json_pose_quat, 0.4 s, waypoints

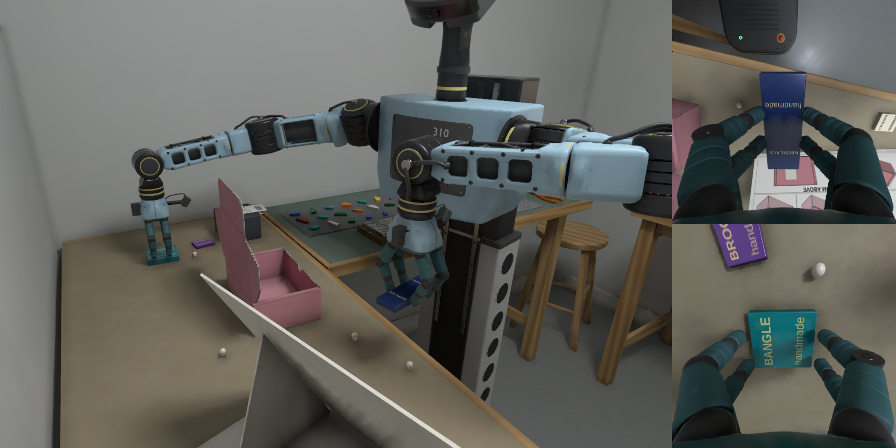R 492 -559 38, 0 0 -100, 29 96 0, 74, tips 19 -47 133, 19 43 133, -19 43 133, -19 -42 133. L 329 141 151, 0 0 -100, 0 100 0, 34, tips 18 24 130, 19 -26 130, -19 -26 130, -19 25 130. Base. Camera 855 528 521, -63 -69 -37, -74 67 1
{"right": {"position": [0.492, -0.559, 0.038], "rotation": [0.001, -0.148, -0.989, 0.000], "gripper": 0.074, "thumb": [0.019, -0.047, 0.133], "index": [0.019, 0.043, 0.133], "middle": [-0.019, 0.043, 0.133], "ring": [-0.019, -0.042, 0.133]}, "left": {"position": [0.329, 0.141, 0.151], "rotation": [0.001, -0.001, -1.000, 0.000], "gripper": 0.034, "thumb": [0.018, 0.024, 0.130], "index": [0.019, -0.026, 0.130], "middle": [-0.019, -0.026, 0.130], "ring": [-0.019, 0.025, 0.130]}, "base": [0.000, 0.000, 0.000]}

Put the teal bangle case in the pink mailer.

{"right": {"position": [0.492, -0.559, 0.015], "rotation": [-0.001, -0.148, -0.989, 0.001], "gripper": 0.092, "thumb": [0.019, -0.054, 0.131], "index": [0.019, 0.054, 0.131], "middle": [-0.019, 0.055, 0.131], "ring": [-0.019, -0.055, 0.130]}, "left": {"gripper": 0.019, "thumb": [0.018, 0.001, 0.122], "index": [0.019, 0.014, 0.109], "middle": [-0.019, 0.014, 0.110], "ring": [-0.019, -0.014, 0.110]}}
